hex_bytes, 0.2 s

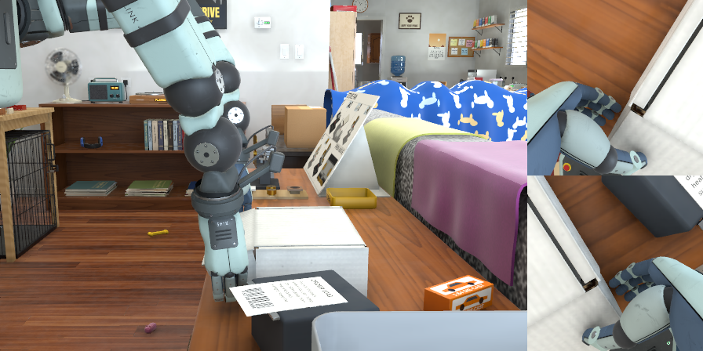R -44 269 706, -7 65 76, 18 76 -63, 55, tips 12 4 105, 18 72 105, 4 72 105, -10 73 102. L -45 268 923, -7 66 -75, -15 -75 -65, 54, tips 12 -5 104, 18 -72 106, 3 -72 105, -11 -73 102. Base. Camera 1018, 0 19 98, 100 0 0

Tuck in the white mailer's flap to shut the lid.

7FF7CC7C880080080066D80281080180080080080080080080080080080080080080080080084380D7F57F8800800800800800800800800800800800800
